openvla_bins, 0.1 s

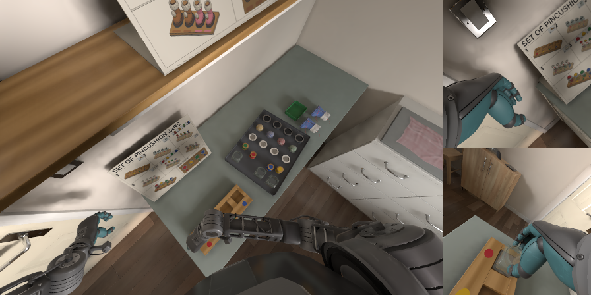R -96 415 673, 0 36 93, -72 64 -25, 42, tips 15 18 124, 24 74 126, 6 75 126, -10 43 56. L -449 305 592, -2 37 93, 58 76 -29, 29, tips 15 -25 124, 24 -69 125, 6 -69 126, -10 -40 66. Base. Head -19 69. Camera 871, 0 -36 -93

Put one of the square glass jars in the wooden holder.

128 129 129 128 128 128 73 128 128 128 128 128 128 128 128 128 128 128 128 128 128 128 128 128 128 78 128 128 128 128 128 128 128 128 128 128 128 128 128 128 128 128 128
